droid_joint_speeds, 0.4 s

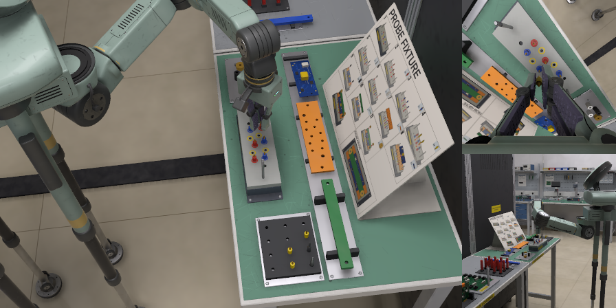R joints -25 106 71 111 68 100 63, 579 -238 937, 1 -1 -100, -45 89 -1, 9. Torso joints 572. Camera 201 -952 1918, 23 55 -81, 89 -45 -6

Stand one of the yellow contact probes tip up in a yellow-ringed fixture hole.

[-0.18, -0.20, 0.12, 0.24, 0.20, -0.10, 0.25, 1.00, 0.001]
